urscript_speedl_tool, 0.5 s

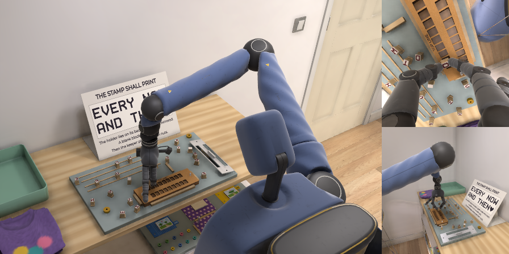R -91 1230 1297, 0 100 -1, 8 -1 -100, 65, tips 0 -16 177, 15 15 178, -15 126 155. Base. Camera 1310, 4 60 80, 100 -6 0

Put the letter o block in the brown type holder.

speedl(in_tool([0.004, 0.003, 0.014, -0.02, 0.01, -0.02]), a=5)
rq_move(172)
set_thumb([0.000, 0.000, 0.000])
set_index([0.000, 0.000, 0.000])
set_middle([0.000, 0.000, 0.000])
set_base([0.000, 0.000, 0.000])
